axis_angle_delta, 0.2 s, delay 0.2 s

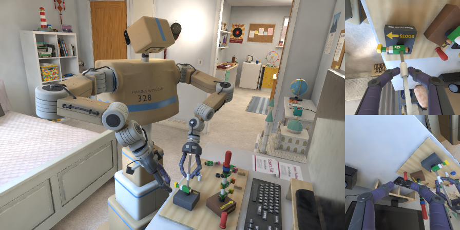R 470 -236 981, 33 45 -83, -81 59 0, 36, tips 0 -26 146, 0 26 147. L 388 -31 886, 28 -45 -85, 91 40 9, 12, tips 0 18 145, 0 -11 146. Base. Camera 939 -695 1464, -67 66 -33, 69 72 5

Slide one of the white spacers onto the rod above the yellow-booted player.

right position: 0.0 0.0 0.0; rotation: 1.00 -0.02 0.09 0.1; thumb: 0.0 0.0 0.0; index: 0.0 0.1 0.0
left position: 0.0 0.0 -4.3; rotation: -0.62 -0.79 0.06 0.3; gripper: 0.0; thumb: 0.0 -0.8 -0.3; index: 0.0 1.1 -0.5
base: 0.0 0.0 0.0
